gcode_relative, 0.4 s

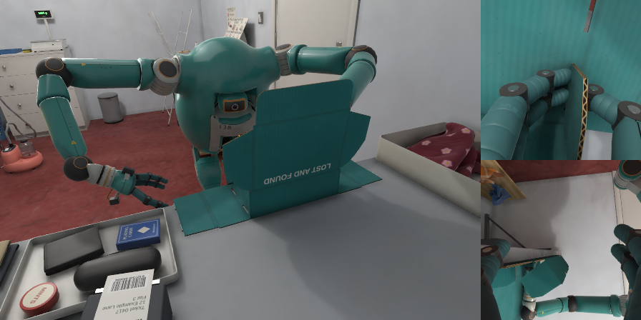R 378 -326 762, 6 84 -55, -100 8 1, 111, tips 0 -65 147, 12 63 147, -12 63 147. L 553 107 797, -14 2 -99, -17 98 4, 0, tips 0 18 143, 12 4 144, -12 3 142. Base. Camera 1148 -337 1238, -84 29 -46, 34 94 -4

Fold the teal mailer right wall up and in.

T1 G91 G1 X4.9 Y28.8 Z9.7 A0.7 B0.0 C-0.1 S115.8
